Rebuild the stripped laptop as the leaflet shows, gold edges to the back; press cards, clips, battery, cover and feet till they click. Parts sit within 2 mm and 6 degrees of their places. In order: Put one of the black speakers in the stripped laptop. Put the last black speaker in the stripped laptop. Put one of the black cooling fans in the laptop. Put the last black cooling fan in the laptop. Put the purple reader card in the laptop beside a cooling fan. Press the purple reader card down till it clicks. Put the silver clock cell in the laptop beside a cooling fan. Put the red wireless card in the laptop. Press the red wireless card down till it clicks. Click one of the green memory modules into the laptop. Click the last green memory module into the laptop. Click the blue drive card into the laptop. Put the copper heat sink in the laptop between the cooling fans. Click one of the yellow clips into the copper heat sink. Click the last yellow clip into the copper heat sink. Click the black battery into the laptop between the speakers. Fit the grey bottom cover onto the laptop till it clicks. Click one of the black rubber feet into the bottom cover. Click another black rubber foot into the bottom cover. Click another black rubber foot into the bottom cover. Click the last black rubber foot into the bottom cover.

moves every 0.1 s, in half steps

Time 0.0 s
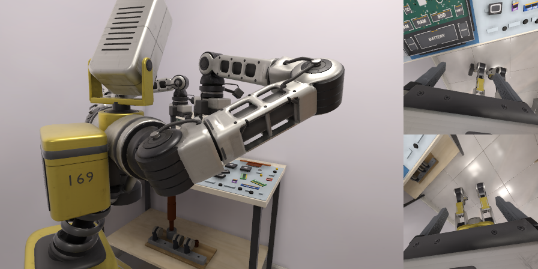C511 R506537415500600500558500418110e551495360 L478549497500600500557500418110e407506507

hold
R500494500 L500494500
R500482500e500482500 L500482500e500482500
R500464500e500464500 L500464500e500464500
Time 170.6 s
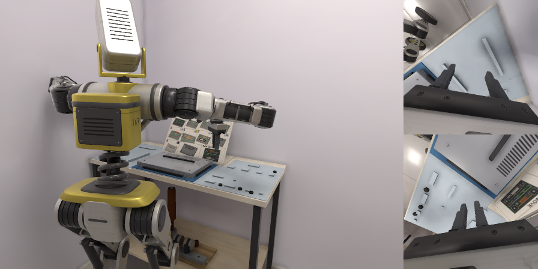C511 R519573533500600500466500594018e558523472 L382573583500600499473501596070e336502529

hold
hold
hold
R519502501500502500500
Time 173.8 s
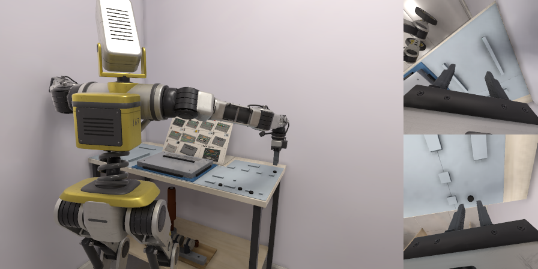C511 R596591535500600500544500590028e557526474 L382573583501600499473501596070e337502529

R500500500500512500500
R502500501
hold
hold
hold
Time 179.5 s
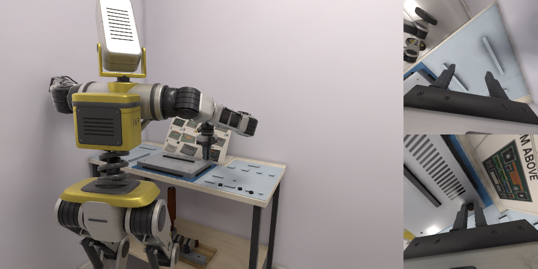C511 R508593552500600500574500567015e546536491 L382573583501600499473501596070e337502529

R500506500
R500506500
R500504500
hold
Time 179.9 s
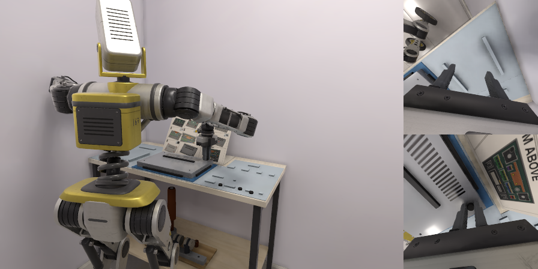C511 R508594553500600500574500567016e546536491 L382573583501600499473501596070e337502529

hold
hold
R500506500
R500512500
R500516500
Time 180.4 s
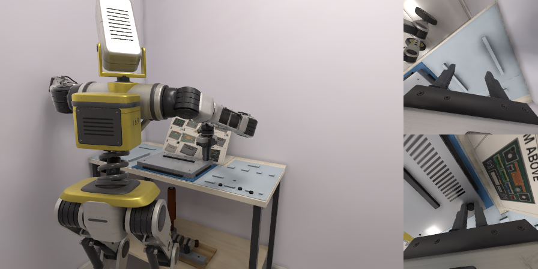C511 R508594553500600500575500567017e546536491 L382572583501600499473501596070e337502529

R500520500
R500522500
hold
hold
R500510500
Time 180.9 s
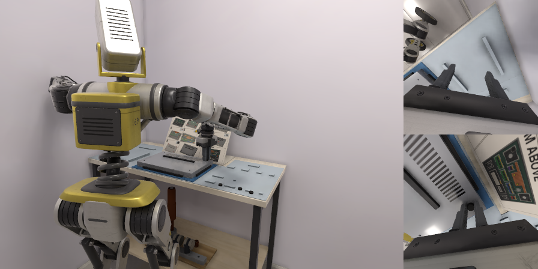C511 R508594553500600500575500567017e546537491 L382572583501600499473501596070e337502529

R500502500500500500510
R500500500500500500507
hold
hold
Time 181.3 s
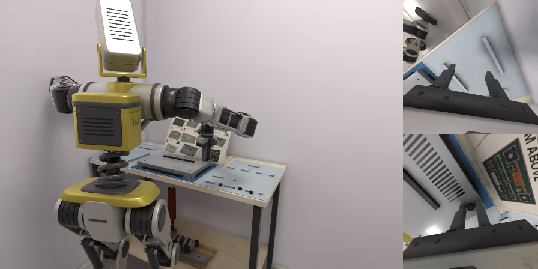C511 R508595553500600500575500567024e546537491 L382573583501600499473501596070e337502529

R500496500
R500478500
R502458494500500500504
R515448472
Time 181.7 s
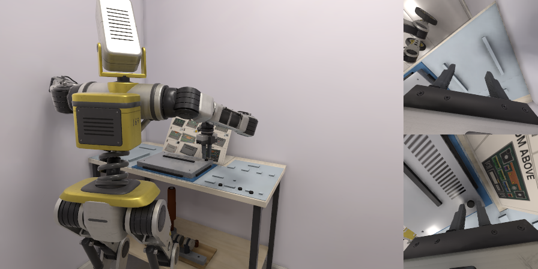C511 R508591552500600500575500567024e547535491 L382573583501600499473501596070e337502529

R533450442
R549468412
R558490394
R560500388
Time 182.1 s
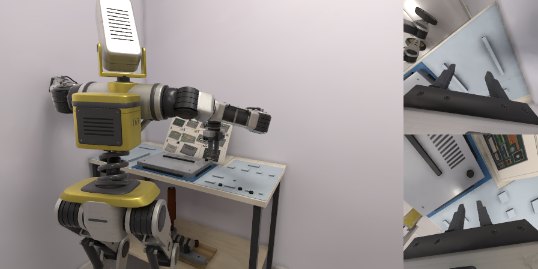C511 R518583535500600501575499567028e557529474 L382573583501600499473501596070e337502529

R561500386
R561500386
R563500387
R563500387
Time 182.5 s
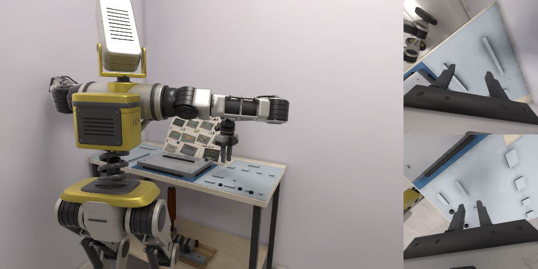C511 R530583514500600501575499567028e562513447 L382573583501600499473501596070e337502529

R563500387e475410387
R561502386
R560504390
R556516399
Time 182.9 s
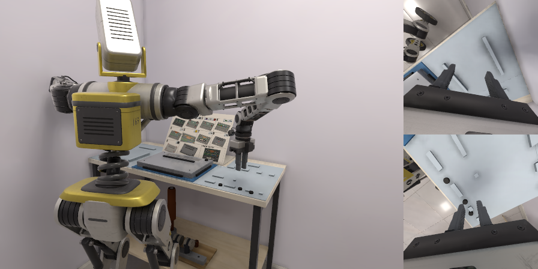C511 R545583487500600501575500567028e555494423 L382573583501600499473501596070e337502529

R548528416
R532536446
R515534473
R505524491
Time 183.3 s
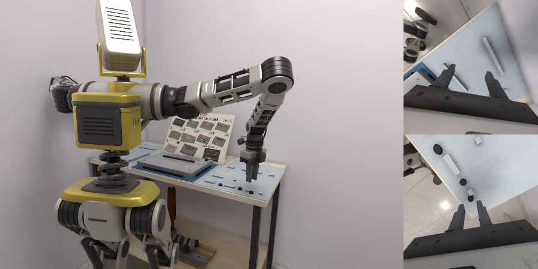C511 R552590474500600500574500567028e551489419 L382573583501600499473501596070e337502529

hold
R500502500
hold
hold
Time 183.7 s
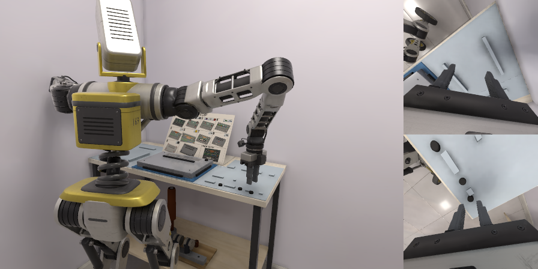C511 R553591474500600500575500567028e551489419 L382573583501600499473501596070e337502529

R500516500
R501532498
R501540498
R503538499
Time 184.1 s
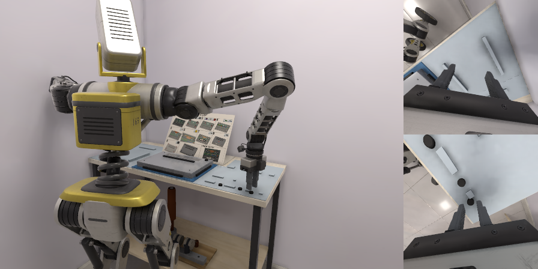C511 R553598473500600500575500567028e553491422 L382573583501600499473501596070e337502529

R500530500
R500520500
R500510500
R500504500
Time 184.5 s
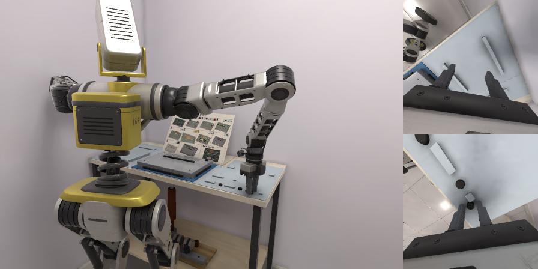C511 R553602473500600500575500567028e555494424 L382573583501600499473501596070e337502529

hold
hold
R500500500500500500481
hold
hold
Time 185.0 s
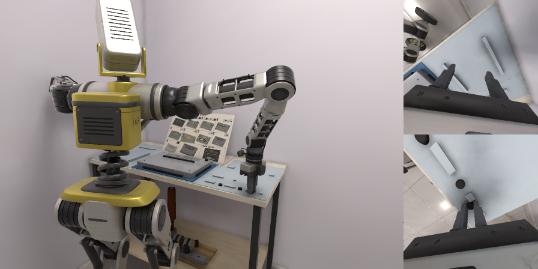C511 R553602473500600500575500567015e555494424 L382573583501600499473501596070e337502529

hold
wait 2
R500480500e492496488
R499458502e484484475
R493432506500502500500e476474467
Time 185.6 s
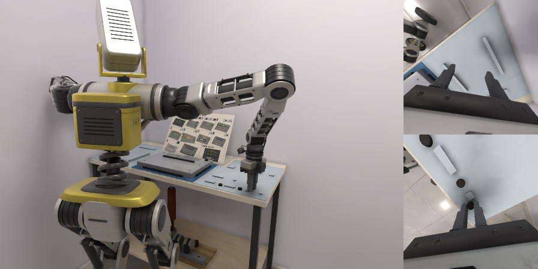C511 R553599474500600500575500567015e553492422 L382573583500600499473501596070e337502529

R485416518e476474469
R460424542500502500500
R435444569500504500500
R419472587499504502500
